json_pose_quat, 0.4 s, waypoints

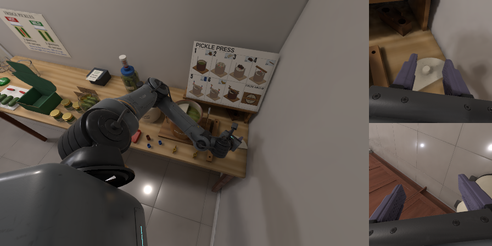R -32 -165 658, -63 10 -77, 76 -8 -64, 94. L 535 360 907, 71 41 -57, 49 -87 -1, 46. Base. Head 75 57. Camera 178 68 1611, 14 52 -84, 97 -25 0
{"right": {"position": [-0.032, -0.165, 0.658], "rotation": [0.262, -0.703, -0.624, 0.217], "gripper": 0.094}, "left": {"position": [0.535, 0.360, 0.907], "rotation": [0.121, -0.857, -0.225, -0.447], "gripper": 0.046}, "base": [0.000, 0.000, 0.000], "head": [1.315, 0.998]}

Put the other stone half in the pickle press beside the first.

{"left": {"position": [0.554, 0.372, 0.828], "rotation": [0.122, -0.856, -0.237, -0.443]}, "head": [1.313, 0.998]}
